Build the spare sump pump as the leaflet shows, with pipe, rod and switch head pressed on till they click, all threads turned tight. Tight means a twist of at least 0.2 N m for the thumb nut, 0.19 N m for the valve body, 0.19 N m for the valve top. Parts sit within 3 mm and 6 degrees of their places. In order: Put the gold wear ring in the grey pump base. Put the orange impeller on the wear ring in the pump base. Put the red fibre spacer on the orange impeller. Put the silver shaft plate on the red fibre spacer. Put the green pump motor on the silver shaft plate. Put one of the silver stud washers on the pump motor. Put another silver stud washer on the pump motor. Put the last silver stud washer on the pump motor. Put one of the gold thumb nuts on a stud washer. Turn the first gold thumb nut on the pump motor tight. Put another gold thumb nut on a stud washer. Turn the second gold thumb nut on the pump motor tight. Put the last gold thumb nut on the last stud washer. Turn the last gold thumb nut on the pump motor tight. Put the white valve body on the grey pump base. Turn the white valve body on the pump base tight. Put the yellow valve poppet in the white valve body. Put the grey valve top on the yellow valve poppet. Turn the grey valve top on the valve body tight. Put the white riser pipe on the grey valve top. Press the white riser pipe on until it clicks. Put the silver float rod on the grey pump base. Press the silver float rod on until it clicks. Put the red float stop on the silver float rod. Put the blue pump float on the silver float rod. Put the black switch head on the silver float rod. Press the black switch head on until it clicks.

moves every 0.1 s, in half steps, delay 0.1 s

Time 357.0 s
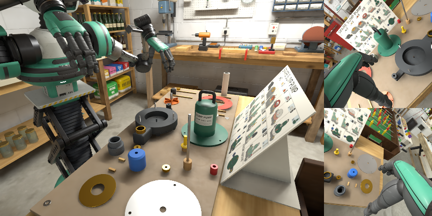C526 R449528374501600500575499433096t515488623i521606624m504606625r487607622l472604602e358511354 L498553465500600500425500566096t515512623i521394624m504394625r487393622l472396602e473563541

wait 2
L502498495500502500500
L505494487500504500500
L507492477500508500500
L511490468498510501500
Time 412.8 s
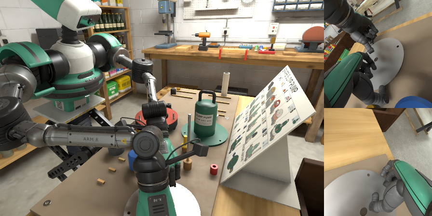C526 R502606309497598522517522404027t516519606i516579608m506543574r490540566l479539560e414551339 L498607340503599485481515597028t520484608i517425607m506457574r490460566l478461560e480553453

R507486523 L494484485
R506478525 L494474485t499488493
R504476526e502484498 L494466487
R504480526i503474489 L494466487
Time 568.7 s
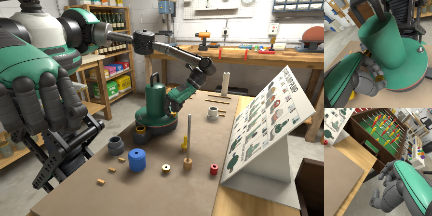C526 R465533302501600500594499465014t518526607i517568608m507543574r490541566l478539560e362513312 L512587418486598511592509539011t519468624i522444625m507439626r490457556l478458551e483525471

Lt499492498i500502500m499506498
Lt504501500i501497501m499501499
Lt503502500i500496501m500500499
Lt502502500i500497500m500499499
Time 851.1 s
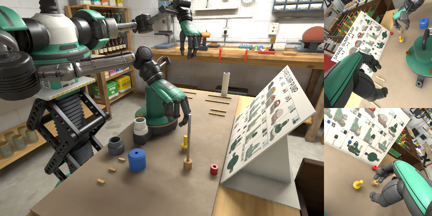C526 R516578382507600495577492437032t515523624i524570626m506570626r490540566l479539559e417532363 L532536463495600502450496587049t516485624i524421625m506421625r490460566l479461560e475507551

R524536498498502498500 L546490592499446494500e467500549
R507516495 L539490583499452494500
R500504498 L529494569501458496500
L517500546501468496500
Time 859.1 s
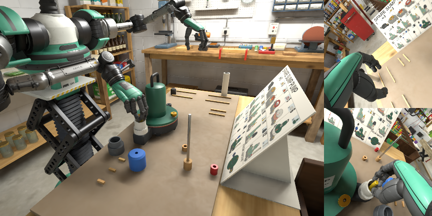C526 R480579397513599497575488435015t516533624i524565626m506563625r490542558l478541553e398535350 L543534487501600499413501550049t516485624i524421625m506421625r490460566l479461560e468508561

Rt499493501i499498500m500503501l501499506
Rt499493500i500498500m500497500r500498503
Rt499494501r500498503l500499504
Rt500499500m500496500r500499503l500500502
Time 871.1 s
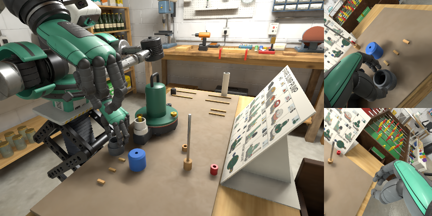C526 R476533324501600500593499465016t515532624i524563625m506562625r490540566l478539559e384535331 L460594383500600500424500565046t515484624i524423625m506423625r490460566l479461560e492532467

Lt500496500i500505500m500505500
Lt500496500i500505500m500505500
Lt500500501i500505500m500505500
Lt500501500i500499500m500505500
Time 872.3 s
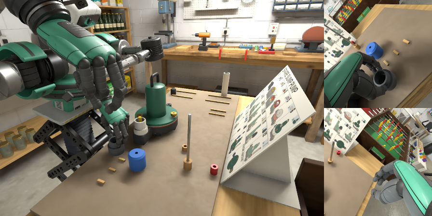C526 R476533324501600500593499465016t515532624i524563625m506562625r490540566l478539559e384535331 L460594383500600500424500565035t515479624i524429625m507430625r490460562l479460555e492532467

L500498500t502477494i499512497m499510497l500500498
L500486500r500499497l500499498
L500470500t502476494i499513497m499511497l500499498
L500444502m500511496r500499498
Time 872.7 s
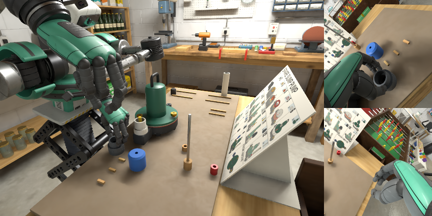C526 R476533324501600500593499465016t515532624i524563625m506562625r490540566l478539559e384535331 L460592383500600500424500565034t515479624i524429625m506430625r490459558l479460553e492531467

L504424501t502474493i498514497m500512496e502466512
L514408502t503471491i498515496m500513495r500499499l500499499e500456516
L527404506e506460527
L547418519r499499499e517472546
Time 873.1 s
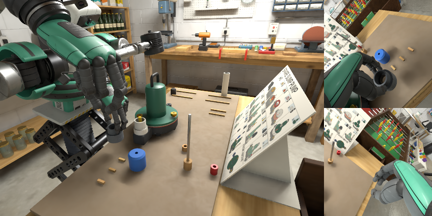C526 R476533324501600500593499465016t515532624i524563625m506562625r490540566l478539559e384535331 L462575383500600500424500565034t515479624i524429626m506430625r490458557l478458551e492523471

L566440536t502472492r499499499e526484563
L575464551e530494576
L571484556e529502581
L549504541e519506558
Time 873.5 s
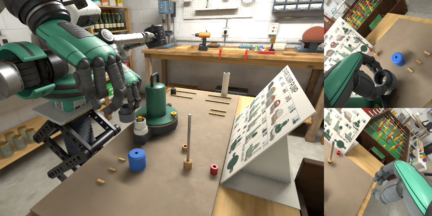C526 R476533324501600500593499465016t515532624i524563625m506562625r490540566l478539559e384535331 L476564392500600500424500565034t515479624i524429626m506430625r490458556l478458551e498521487

L524516523500500500500
L507514509
hold
hold
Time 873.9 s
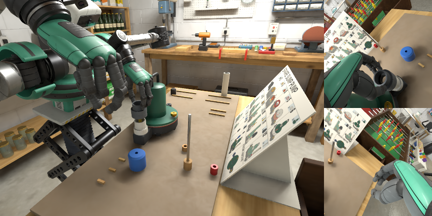C526 R476533324501600500593499465016t515532624i524563625m506562625r490540566l478539559e384535331 L481567397500600500424500565034t515479624i524429626m506430625r490458556l478458551e499523491

L500498500
hold
hold
L500506500498500500500
L500514500
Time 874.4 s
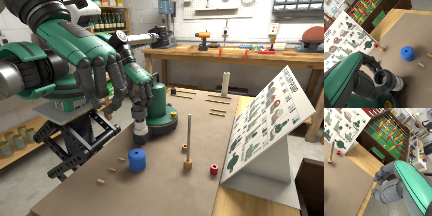C526 R476533324501600500593499465016t515532624i524563625m506562625r490540566l478539559e384535331 L481567397500600499424500565034t515479624i524429626m506430625r490458556l478458551e499523491

L502516500496500503500
L500516500
L500516500
L500514500
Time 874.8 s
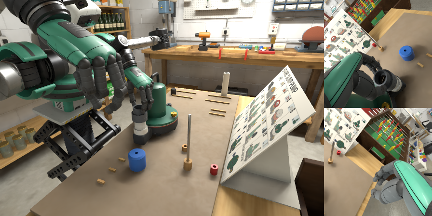C526 R476533324501600500593499465016t515532624i524563625m506562625r490540566l478539559e384535331 L481571397499600498424501565034t515479624i524429626m506430625r490458556l478458551e500525492

L500510500
L498508500500506500500
L500504500500544500500
L500502498500582502500
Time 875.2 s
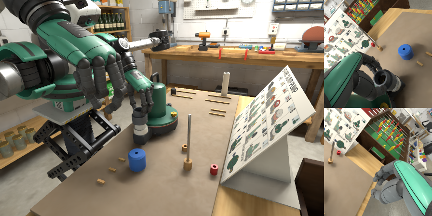C526 R476533324501600500594499465016t515532624i524563625m506562625r490540566l478539559e384535331 L481573397499600498433500574034t514479624i524429625m506431625r490458556l478458551e501527494

L500502500500598502500e511530557
L500502500498600500500
L498502500498600500500
L498502500500600500500
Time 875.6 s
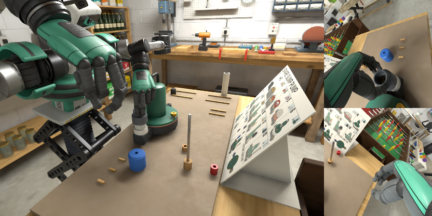C526 R476533324501600500593499465016t515532624i524563625m506562625r490540566l478539559e384535331 L482573396498600499501501600034t515479624i524429625m506431625r490458556l478458551e502535502

L500502500500602502500
L498500500500604502500
L498500502500606500500
L498500502500606500500e481512418
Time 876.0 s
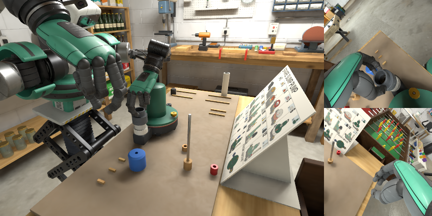C526 R476533324501600500593499464016t515532624i524563625m506562625r490540566l478539559e384535331 L481573396498600501570501571034t515479624i524429625m506430625r490458556l478458551e501543492

L498500502500606500500
L498500502500604500500
L501500504500570500500
L501500504502528500500
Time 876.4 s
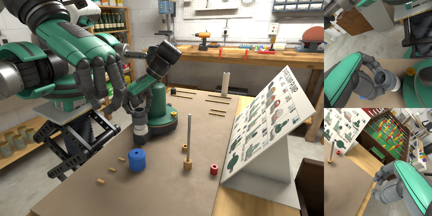C526 R476534324501600500593499465016t515532624i524563625m506562625r490540566l478539559e384535331 L481573396498600502599502510034t514479624i524429625m506430625r490458556l478458551e496543474

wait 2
Lt504476494i498513497m500511497
Lt502490498i499506499m500505499
Lt500501500i500499500m500500499
Lt500501500m500499500
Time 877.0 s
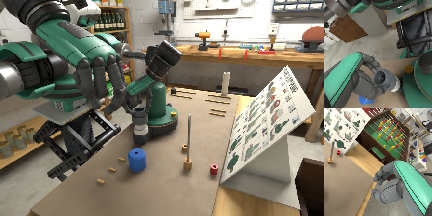C526 R476533324501600500593499465016t515532624i524563625m506562625r490540566l478539559e384535331 L481573396498600502600502507037t513480624i524427626m506429625r490458556l478458551e495542473

Lt500501500i500498500m500499500
Lt500502500i500498500m500498500
Lt501504500i500496500m500496500r500500501
Lt501505500i500495500m500494500r500502503l500500503
Lt501503500i500497500r500502506l501502505
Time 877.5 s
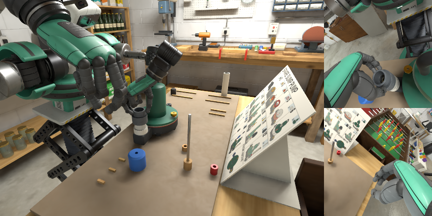C526 R476533324501600500594499465016t515532624i524563625m506562625r490540566l478539559e384535331 L481573397498600503600502508043t514483624i524424626m506425626r490458556l478458551e495542473

Lt501501500m500498500r500501504l501503504
Ll501502504
L498500500503500493500r500500502l500500503e500486498
L496500501508496485500
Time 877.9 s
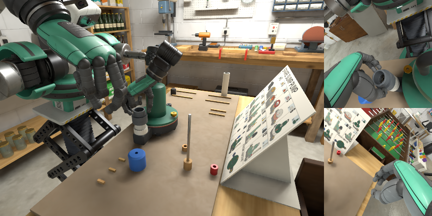C526 R476533324501600500593499465016t515532624i524563625m506562625r490540566l478539559e384535331 L481573397499600503600501508048t515485624i524422626m506422626r490459561l479461556e495541473

L496498499510460484500r500500502l500500502
L500498498507416493500t500499500r500500502
L504498499502390498500r500500502e534496586
L504498501498384500500r500500502l501500501
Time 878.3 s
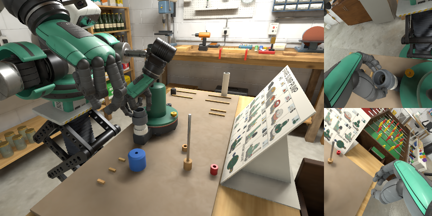C526 R476534324501600500593499465016t515532624i524563625m506562625r490540566l478539559e384535331 L481573396504599511588491547048t515485624i524422626m506422626r490460564l478461559e499539483

L502498502498386500500r500500502
L500498500498388500500e511466569
L500500500500392500500
L500498502500394500500
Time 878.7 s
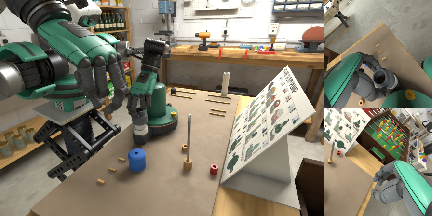C526 R476533324501600500594499465016t515532624i524563625m506562625r490540566l478539559e384535331 L481573396496599510522491597047t515484624i524422626m506422626r490460566l479461560e502533497

L500500502498394500500
L502500502498392500500e490450485
L502498502500388502500t500495500i500506500m500506500
L500498502500386500500
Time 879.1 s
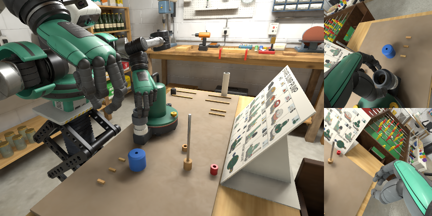C526 R476534324501600500593499465016t515532624i524563625m506562625r490540566l478539559e384535331 L481573397489599503446491584047t515484624i524422626m506422626r490460566l479461560e500523496

L500498500500428498500i500506500m500506500
L500500498502518500500t500501500i500506500m500506500e501500506
L500500498502586502500t501501500i500501500m500506500
L500498500500608502500t501494499i500503499m500503499
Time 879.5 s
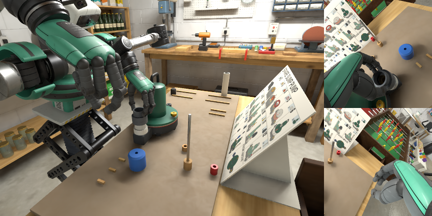C526 R476533324501600500593499465016t515532624i524563625m506562625r490540566l478539559e384535331 L481573396489599502430491570038t515482624i524428626m506429626r490460566l479461560e500523495

L498500500498610500500t501479496i499509498m500507497r500500498l500500498
L494500499498610500500t502467490i498517495m500513494r500500497e508542511
L494498499500608500500t502465488i498520494m500516493l501500497
L494498499500608502500i497522494m500518493r500500497
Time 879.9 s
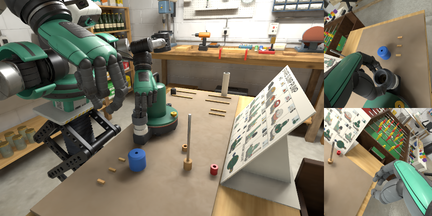C526 R476533324501600500593499465016t515532624i524563625m506562625r490540566l478539559e384535331 L482573396494599509503491600034t514478624i524428626m506430625r490460564l479461558e502532498

L494498501500610502500r500500497l501500498
L494498503500612502500t505467489l500500498
L494498503500616500500t504475493i498516496m500514495e479514418
L495498505500618500500t501491499i500506499m500505499r500500501l500500501
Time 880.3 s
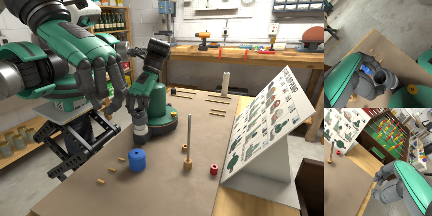C526 R476534324501600500593499464016t515532624i524563625m506562625r490540566l478539559e384535331 L481573396502599511575492565034t513478624i524428626m506430625r490460561l479460555e500539483

L495498507500600500500t500501500i500499500m500499500
L499498506502520500500t500501500i500499500m500499500e494496485
L503500504502434500500t501501500i500498500m500498500
L505500503502392500500t501501500i500497500m500498500e530494586
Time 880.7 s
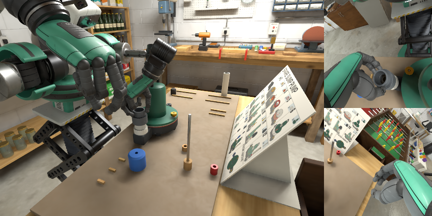C526 R476534324501600500594499465016t515532624i524563625m506562625r490540566l478539559e384536331 L481573396505599509595492532038t512481624i524426626m505428626r490460562l479460556e498539479

L505500503500384500500t501505500i500494500m500494500r500500501
L502498502500384498500t502504500i500496500m501495499r500500502l500500502
L502500500500386500500i499498500m501496499e510462567
L502498500498390500500m501499499r500500502
